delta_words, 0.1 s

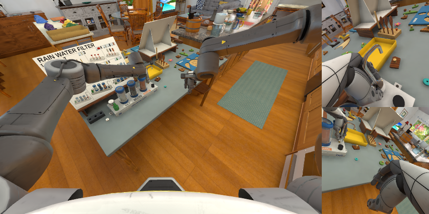R 161 421 485, 0 100 0, 0 0 100, 34, tips 14 26 134, 26 76 135, 7 75 135, -11 43 71. L -106 513 708, 24 97 -3, 22 -9 -97, 24, tips 15 -30 134, 26 -71 136, 6 -69 135, -12 -47 60. Base. Head 0 50. Camera 594, 0 77 64, 100 0 0

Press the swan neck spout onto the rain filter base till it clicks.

R right 0 tipaway 0t500499500r500500499 L left 2 down 5 cw 1 close 15t499484496i498511497m500505498r500500500 B500500500
